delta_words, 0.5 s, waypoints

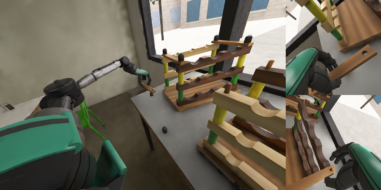R 452 92 -27, 1 100 0, 40 0 92, 41, tips 14 19 125, 24 75 125, 6 74 125, -10 40 66, -21 39 60. L -47 338 626, 0 100 0, -89 0 -46, 23, tips 16 -27 124, 24 -65 125, 6 -65 125, -10 -42 56, -22 -42 51. Base. Head 50 24. Camera 1204, -11 55 83, 98 19 0

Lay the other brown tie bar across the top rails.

R right 0 open 1t500499500m500500500r500500500l501500499 L right 67 up 166 near 83 cw 25 close 14t501484495i499507498m500510496r500500501l501501501 B500500500
